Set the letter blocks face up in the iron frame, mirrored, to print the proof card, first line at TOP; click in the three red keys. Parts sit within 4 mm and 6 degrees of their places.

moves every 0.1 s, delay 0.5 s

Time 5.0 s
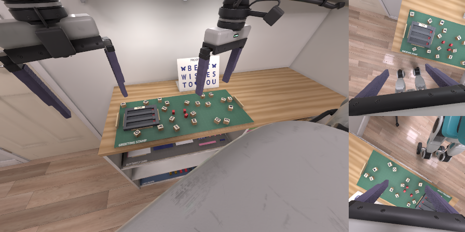C547 R535561341500600500418500442128e602503310 L450552309500600500581500558128e413496244

hold
B500500504
B500500515
B500500529
R499500500 B500500542
R498500500 L499500499 B500500554
L499500499 B500500563
B500500568
L499500500 B500500571
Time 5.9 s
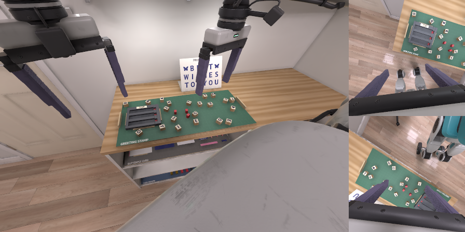C547 R534561341500600500418500442128e602503310 L450552309500600500581500558128e413496244

B500500571
B500500567
B500500561
B500500552
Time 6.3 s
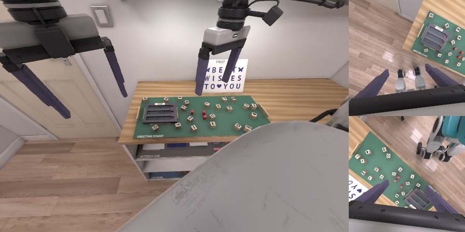C547 R534561341500600500418500442128e602502310 L449552308500600500581500558128e413496244

L501500500 B500500541
B500500527
R501500500 B500500513
R502500500 L502500501 B505500503
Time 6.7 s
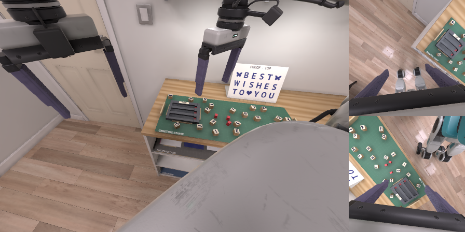C547 R534561341500600500418500442128e602502310 L449552309500600500581500558128e413496244

B516500499
B531500499
B544500500
B553500500
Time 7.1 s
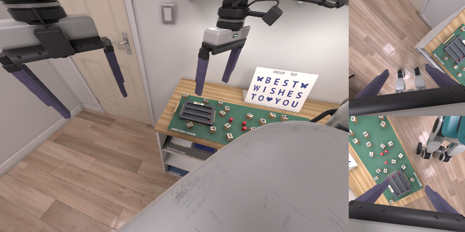C547 R534561341500600500418500442128e602502310 L449552309500600500581500558128e413496244

B557500500
L500500500 B558500500
B556500500
B549500500
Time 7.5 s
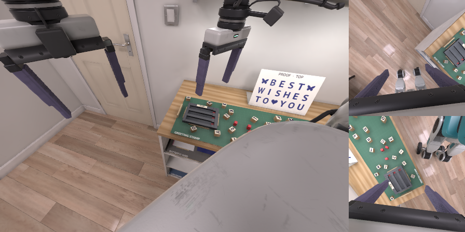C547 R534561341500600500418500442128e602503311 L450552309500600500581500558128e413496244

B538500500
B525500500
B511500499
B502500495
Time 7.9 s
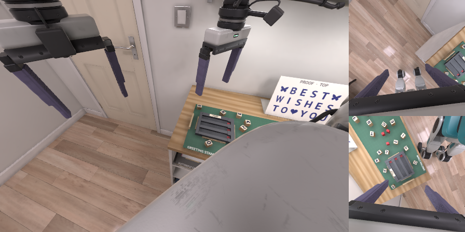C547 R535561341500600500418500442128e603503310 L450552309500600500581500558128e413496244

B499500486
B499500475
B500500464
R501500500 B501500454
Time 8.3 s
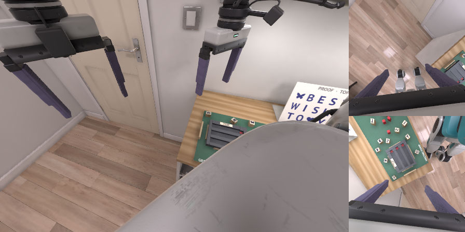C547 R535561341500600500418500442128e603502310 L450552309500600500581500558128e413496244

L501500500 B501500445
R501500500 B500500438
B500500432
L501499500 B500500427
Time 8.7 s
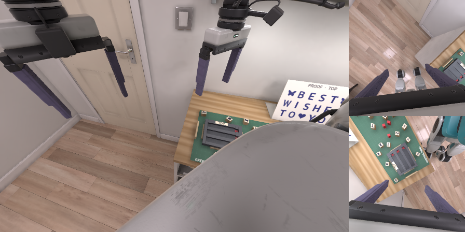C547 R535561341500600500418500442128e602503310 L450552309500600500581500558128e413496244

R501500500 B500500425
B500500424
L500500500 B500500424
B500500427
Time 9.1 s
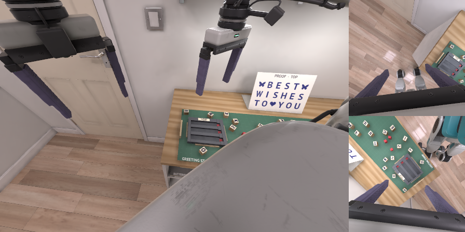C547 R535561341500600500418500442128e603503310 L450552309500600500581500558128e413496244

B500500431
B500500437
R499500500 B500500444
B500500453
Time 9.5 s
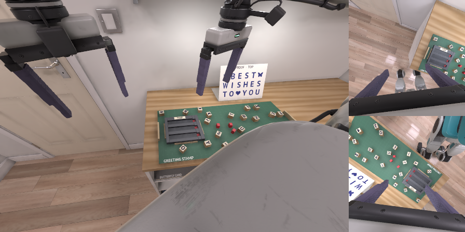C547 R535561341500600500418500442128e603503310 L450552309500600500581500558128e413496244

B500500463
B500500473
R499500500 L499500499 B500500484
L498500499
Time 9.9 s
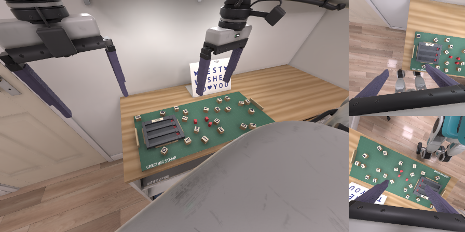C547 R535561341500600500418500442128e603503310 L450552309500600500581500558128e413496244

hold
R499500500
hold
hold
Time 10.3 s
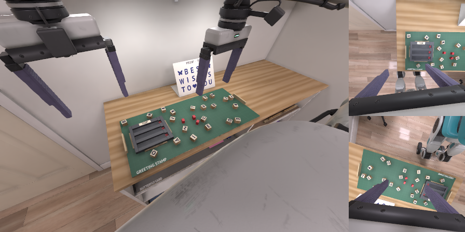C547 R535561341500600500418500442128e602503310 L450552309500600500581500558128e413496244

hold
hold
R501500501500501500500
R502501502500503501500
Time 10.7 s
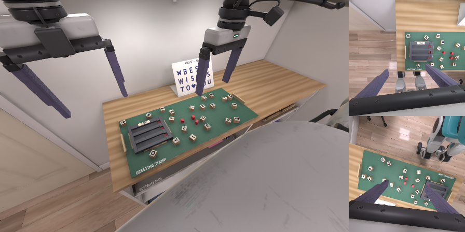C547 R534561341500600500418500442128e602503310 L450552309500600500581500558128e413496244

R504501503500505502500
R507502505499508502500e507505496
R508503506498510503500e508506495
R508505507498512504500e510510495
R510507508498514504500e512513495
R511508508497516505500e512515495
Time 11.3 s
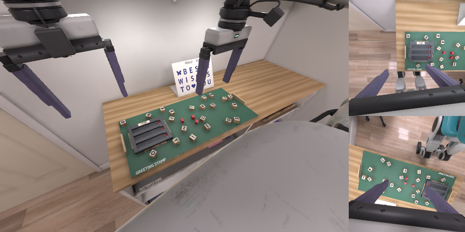C547 R535561342498600500416499446128e604504310 L450552309500600500581500558128e413496244

R510510508497518505500e512519496
R508513508496519506500e510520497
R506515508494519506500e509521498
R504517508493519506500e507524500
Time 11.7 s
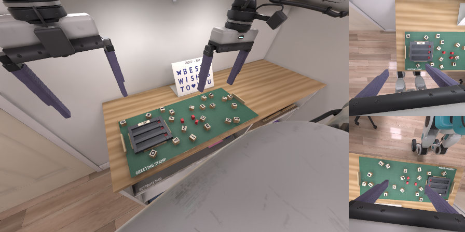C547 R539563345492600498408492462128e608508308 L450552309500600500581500558128e413496244

R500520507492519506500e505527502
R495522506491518506500e503529504
R491523505491517505500e499529508
R486524504490516504500e495528509
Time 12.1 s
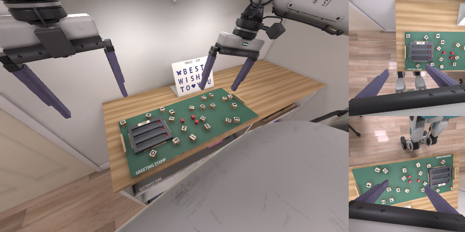C547 R543569349482598494402481491128e613518307 L450552309500600500581500558128e413496244

R480524502489515503500e493527512
R475523502489514502500e488525514 Le500497500
R471521501490512501500e485520517
R468519501491511499500e481517519
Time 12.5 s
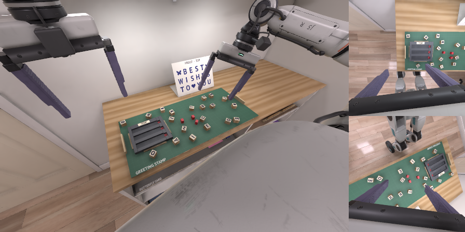C547 R541578352470595488406473521128e614531309 L450552309500600500581500558128e413496244

R466517500492510498500e477515520
R466514499493509496500e476508520
R467513499494508494500e474504520
R468509500496507494500e472500520
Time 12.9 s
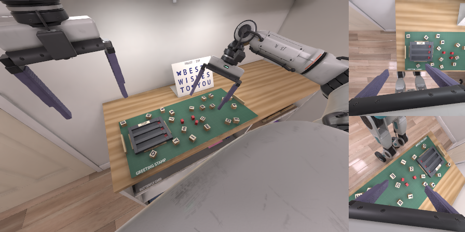C547 R530588352463591479414476545128e608542315 L450552309500600500581500558128e413496244

R470508500498506493500e473495518
R473505502500506491500e473489517
R476503504502507491500e474486515
R480501506503507491500e475483513
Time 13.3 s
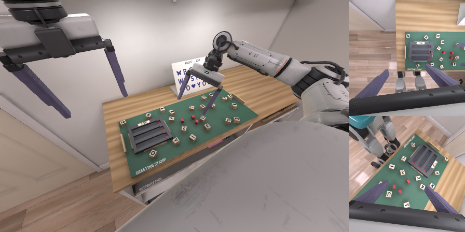C547 R515595352466590474420487559128e597546324 L450552309500600500581500558128e413496244

R485499507504506490500e476482511
R488497509506506491500e478482508 Le499500500
R490496510507507492500e481481506
R493495511507507492500e481480505
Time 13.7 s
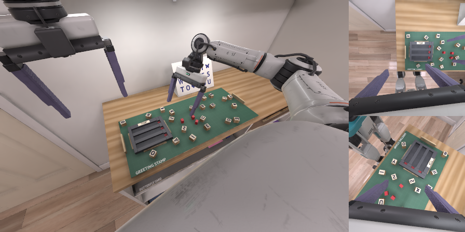C547 R503597353476594476426498567128e584542332 L450552309500600500581500558128e413496244

R496494512507506493500e485482503
R498494512506505494500e486483502
R499494511506505495500e489485501
R499494509505504496500e492488500
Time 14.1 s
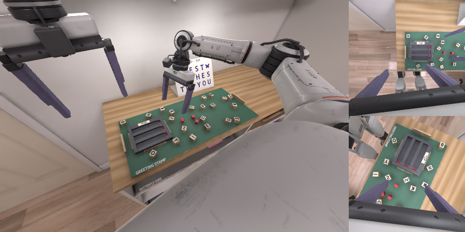C547 R497597357487598485433503574128e574534336 L450552309500600500581500558128e413496244

R500495507504503497500e493490500
R500496505503502498500e495493500
R500498503502501499500
hold
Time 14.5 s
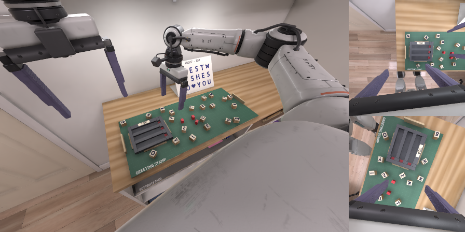C547 R496594362496600495440502580128e568526337 L450552309500600500581500558128e413496244

R500500500
hold
hold
R500510500500501500460 L488500491
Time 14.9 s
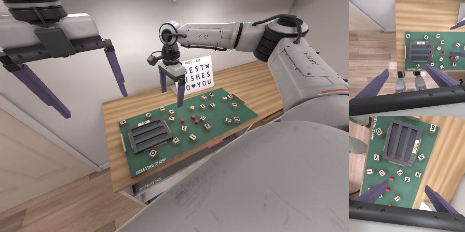C547 R496592364500600500443500582128e566523337 L450552309500600500581500558128e413496244

R500521500500501499460 L475500482
R500526500500500499460 L465500476
R499526500500500500460 L461500473
R500526500500500500460 L460499472
R500524500500500500460 L460500471e475503466
R500518500500500501471 L460500471e478504465
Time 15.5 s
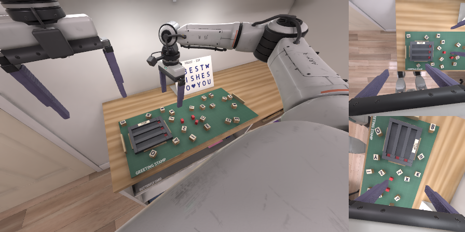C547 R496595364500600500444500583128e566525337 L446552306500600500581500558128e408496240

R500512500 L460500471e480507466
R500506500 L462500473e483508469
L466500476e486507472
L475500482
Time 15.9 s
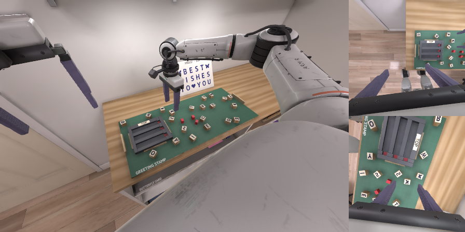C547 R496607364501600500444501583054e565529338 L429552294500600501581500558128e395498225

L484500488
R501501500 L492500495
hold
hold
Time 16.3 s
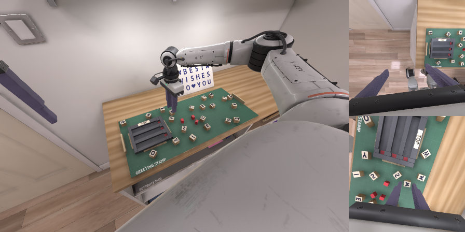C547 R496611364500600500444500583036e565531338 L412552282500600501581499558128e387501211

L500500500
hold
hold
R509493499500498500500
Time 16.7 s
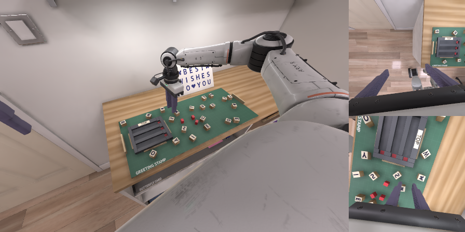C547 R496612364500600500444500583036e565531338 L406552277500600500582500558128e386503207

R519488497500496500500
R525491497500495500500
R526498497500495500500
R520509497500496500500
R513516498500497499500
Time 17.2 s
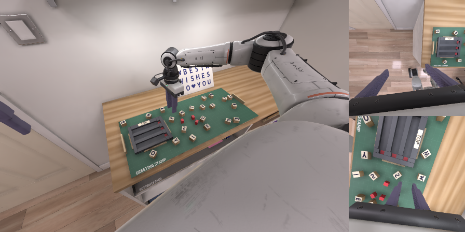C547 R498611364500600500443500582036e567530338 L406552277500600500581500558128e386503207

R507512499
R502504500
hold
hold
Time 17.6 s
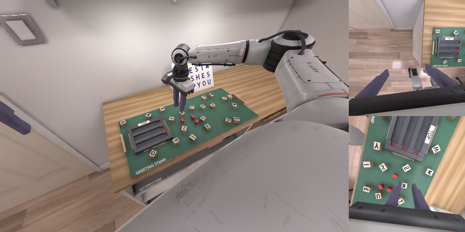C547 R508610363499600500437499578036e577531335 L406552277500600500581500558128e385503207

hold
R500508500
R500515500
R500513500
R500506500500501501486
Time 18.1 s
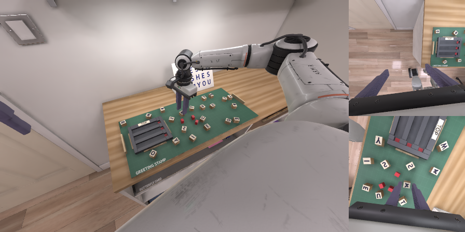C547 R510613363500600500436500577036e578532335 L406552277500600500581500558128e386503207

R500502500
R500500500500500500500
R500500500
hold
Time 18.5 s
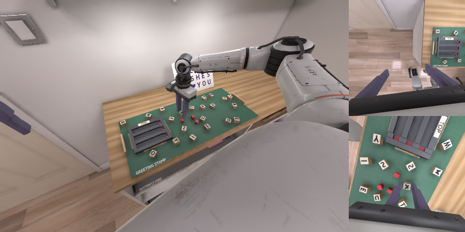C547 R510617363501600500436500577036e577533335 L406552277500600500581500558128e386503207

hold
R500496500500500500496
R500479500e501489499
R498463499500503500500
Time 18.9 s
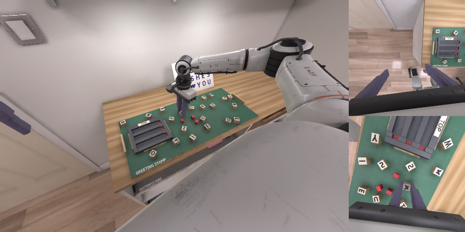C547 R510618363500600500437500577025e577534335 L406552277500600500581500558128e386503207

R490472495500516500500
R481491490500532500500
R472500487500545500500
R468500485500552500500
R467500484500555500500e471494506
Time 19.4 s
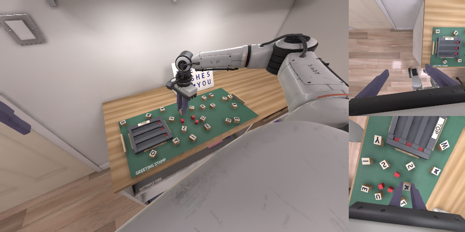C547 R509609363500600500438500578025e578530335 L406552277500600500581500558128e386503207

R467500483500556501500e473492504
R467500484500556501500
R467500484500556500500
R467500484500556500500
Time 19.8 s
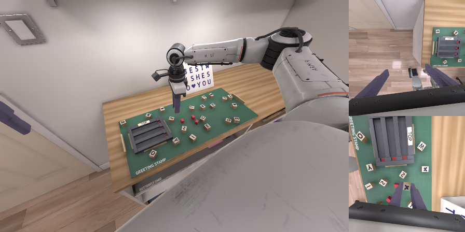C547 R498607357500600500496500600025e570529337 L406552277500600500581500558128e386503207

R467500483501556500500
R467500483500556501500e468493498
R467500484500556501500e468495497
R467500485500556500500e467496495
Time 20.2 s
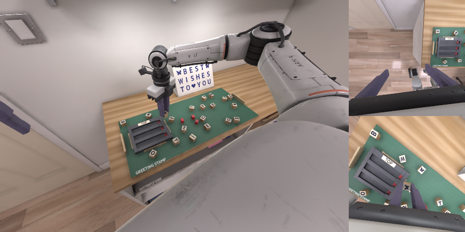C547 R484606350500600500573500568025e556526339 L406552277500600500581500558128e386503207

R467500484500554500500e466496493
R470500485501549500500e472498493
R475500487501543500500e476498493 L500499500
R481502491500533501500
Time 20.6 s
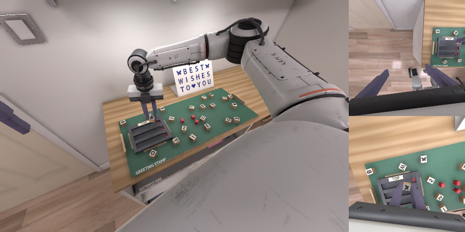C547 R469607342500600500599500489025e542524338 L406552277500600500581500558128e386503207

R487504494500523501500
R493505496500513500500
R497503498500506500500
R499502499
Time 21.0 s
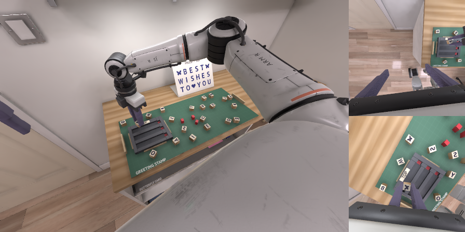C547 R456607336501600500565500424025e529523335 L406552277500600500581500558128e386503207

R500501500500501500500
hold
hold
hold
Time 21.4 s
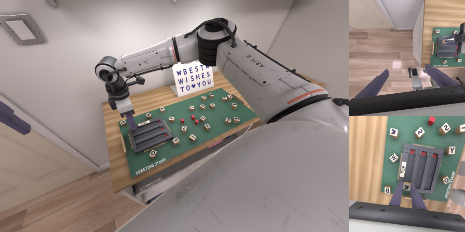C547 R452609334500600500546500411025e525524333 L406552277500600500581500558128e386503207

R500508500
R500515499
R500515499
R499511499
R498508499
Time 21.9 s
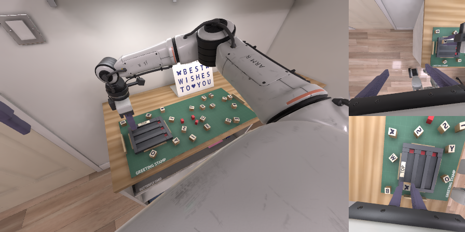C547 R452609334500600500545500411025e525524333 L406552277500600500581500558128e386503207

R498505500500500500510
R499502500500500500507
R500501500
hold
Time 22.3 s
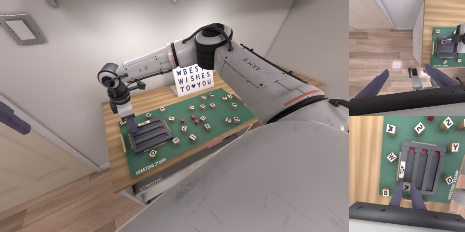C547 R452614334500600500545500411025e524527333 L406552277500600500581500558128e386503207

hold
hold
hold
hold
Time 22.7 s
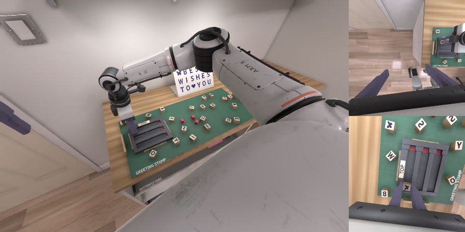C547 R451616333500600500545500411035e523528333 L406552277500600500581500558128e386503207

R500485500
R503472502500499500504
R517479509500494500500
R533494518500488500500
R546500526500484500500
R554500529499482500500
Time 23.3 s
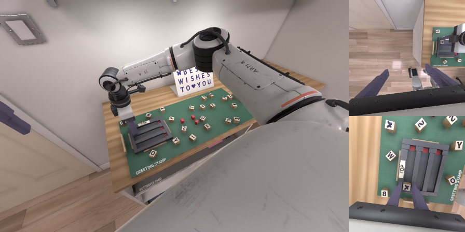C547 R451616333500600500545500411032e524526333 L406552277500600500581500558128e386503207

R557500531499480500500
R556500531500480499500
R556500531500480499500e548499497
R556500531500480499500
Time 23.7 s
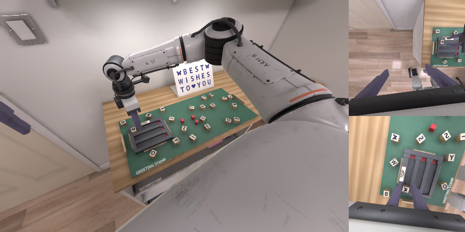C547 R461609339500600500556501417036e538524337 L406552277500600500581500558128e386503207

R556500531500480499500
R556501530500480499500
R553500529500481500500
R547501526500483500500
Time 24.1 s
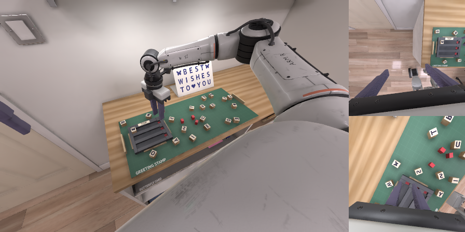C547 R486608353500600500578500437036e561524338 L406552277500600500581500558128e386503207

R536509519500487499500
R523516513501492499500
R511512507501496499500
hold
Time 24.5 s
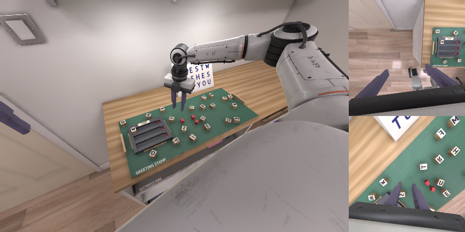C547 R511608366500600500593500464036e580527334 L406552277500600500581500558128e386503207

hold
hold
hold
R500508500
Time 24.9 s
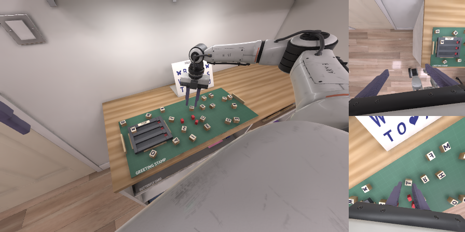C547 R525613374500600500598500480036e585530332 L406552277500600500581500558128e386503207

R500514500
R500512500
R500507500500500501485
R500503500
